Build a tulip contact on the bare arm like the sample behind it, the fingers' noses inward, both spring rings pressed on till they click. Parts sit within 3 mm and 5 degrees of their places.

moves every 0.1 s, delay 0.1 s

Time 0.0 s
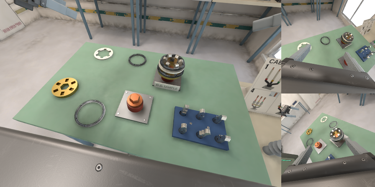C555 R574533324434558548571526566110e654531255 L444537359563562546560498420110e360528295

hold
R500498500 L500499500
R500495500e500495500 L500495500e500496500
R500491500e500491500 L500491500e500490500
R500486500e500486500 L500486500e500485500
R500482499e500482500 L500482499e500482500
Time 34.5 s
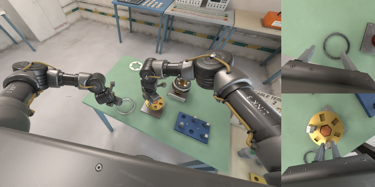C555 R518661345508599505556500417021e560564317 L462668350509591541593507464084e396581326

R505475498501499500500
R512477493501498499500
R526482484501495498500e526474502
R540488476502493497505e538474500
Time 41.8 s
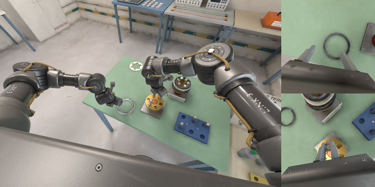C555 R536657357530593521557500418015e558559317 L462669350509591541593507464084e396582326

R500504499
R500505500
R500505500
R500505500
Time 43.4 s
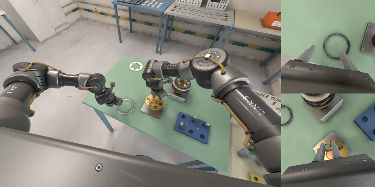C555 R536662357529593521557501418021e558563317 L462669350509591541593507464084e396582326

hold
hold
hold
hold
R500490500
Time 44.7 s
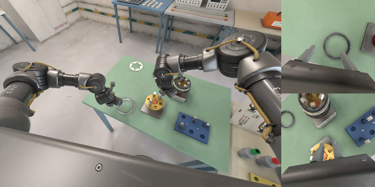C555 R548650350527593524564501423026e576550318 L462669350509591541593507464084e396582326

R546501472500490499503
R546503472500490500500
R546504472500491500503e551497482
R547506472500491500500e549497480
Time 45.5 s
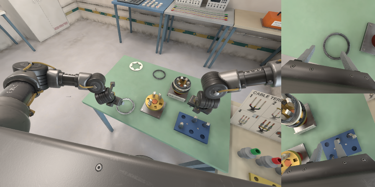C555 R586653327520593531582501443040e620550302 L462668350509591541593507464084e396581326

R543517474500491500500e554523444
R537521477500492500500e546525445
R531523481501494500500e534521452
R518521489501496500500
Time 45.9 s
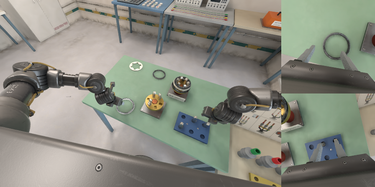C555 R603660317517593533588500453040e642560281 L461668350509591541593507464084e396581326

R508518495
R501511499
R499504501
hold
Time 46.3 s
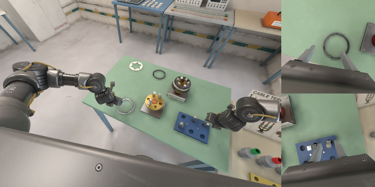C555 R608667314516593534590501456040e646565273 L462668350509591541593507464084e396581326

hold
hold
R500506500500499500496
R500512500500498499492
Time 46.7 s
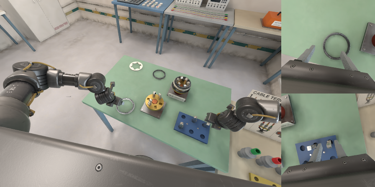C555 R608667314516593534590501456040e646565273 L462668350509591541593507464084e396581326

R500516500
R500517499500499500494
R500516500
R500513499
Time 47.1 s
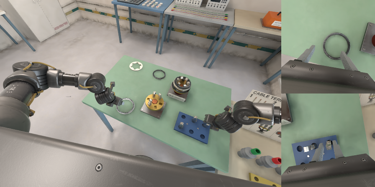C555 R608673314516593534591500458030e646569273 L462668350509591541593507464084e396581326

R500507500
hold
hold
R500500500500500500470
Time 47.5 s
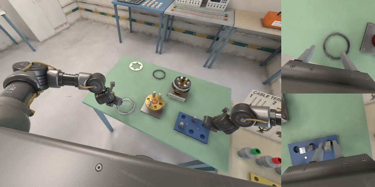C555 R608677314516593534591500458030e645571273 L462668350509591541593507464084e396581326

hold
hold
hold
hold
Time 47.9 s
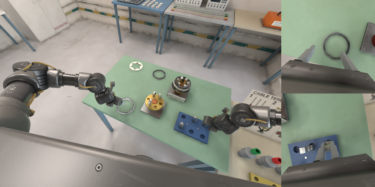C555 R608677314516593534591500458015e645571273 L462668350509591541593507464084e396581326

hold
R500488500
R499476500
R493464503500497500500e502475506
R485459506500493500500
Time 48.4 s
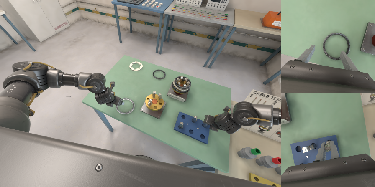C555 R608671314515593534591500459015e646566273 L461668350509591541593507464084e396581326

R473461513500488500500
R464468518500483500500
R459476520500481499500
R458480520500480500500
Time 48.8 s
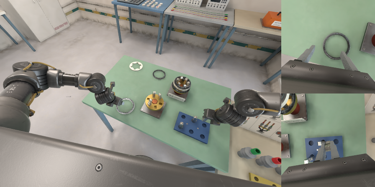C555 R597656320509593537597500477015e642558281 L462668350509591541593507464084e396581326

R458484519500480500500e480490525
R459486518500480500500e480491523
R459488518500480500500e479491523
R459489519500480500500
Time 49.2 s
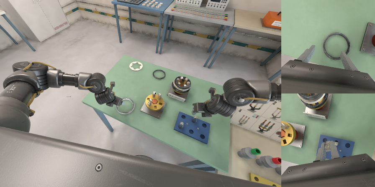C555 R582651326500593538600500501015e635555289 L462668350509591541593507464084e396581326

R459489519500480500500
R459490519500480501500
R459492518500480501500
R459493517501480500500
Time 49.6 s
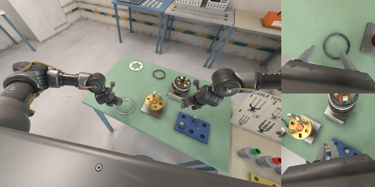C555 R563646335488593535594500533015e624553299 L462668350509591541593507464084e396581326

R459493517501480500500e474494519
R459494518500480500500
R459495518500481500500
R459495518500481500500
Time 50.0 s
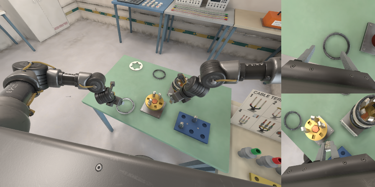C555 R546643342478593530581500558015e613550307 L462667350509591541593507464084e396581326

R459496517500480501500
R460498517500480501500
R461500517501481500500
R461502517501481500500
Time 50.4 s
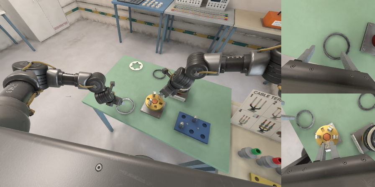C555 R531642349471593524565501576015e603551311 L462667350509591541593507464084e396581326

R466504514500483500500
R474509511500487500500
R485518506500493500500
R494526502501497500500
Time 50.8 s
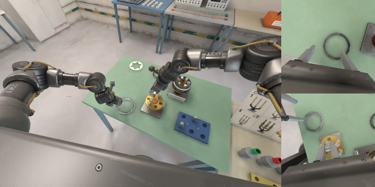C555 R518645355467593517545500589015e590553315 L462667350509591541593507464084e397581326

R500525500e494516500
R501520500e495513500
R500511500e497506500
R500505499
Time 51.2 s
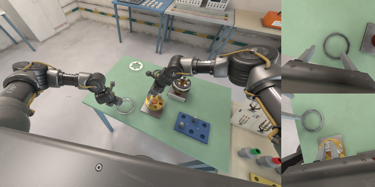C555 R516655356466593516542500591015e585560316 L461668350509591541593507464084e396581326

hold
hold
hold
hold
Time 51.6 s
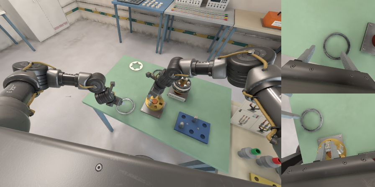C555 R516656355466593516543499590015e585560316 L462668350509591541593507464084e396581326

hold
R500501500499500501500
R500503500
R500504500
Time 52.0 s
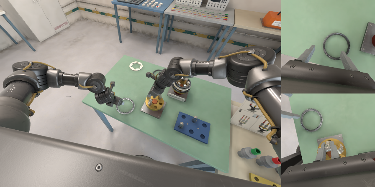C555 R516656355466593516543500590015e586561316 L462668350509591541593507464084e396581326

R500505500
R500505500
R500505499
R500504499
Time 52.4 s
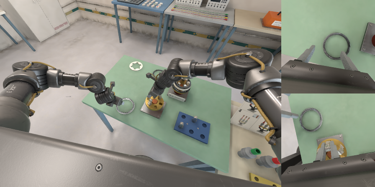C555 R516659356465592516543501590015e585563316 L462668350509591541593507464084e396581326

R500504499
R500504500
R500504500
hold
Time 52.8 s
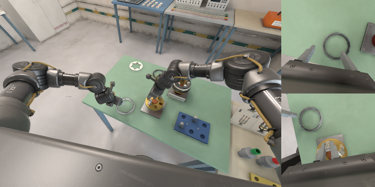C555 R516660356465592516543501590015e585564315 L462668350509591541593507464084e396581326

R500501499
hold
hold
R500500499500500500510
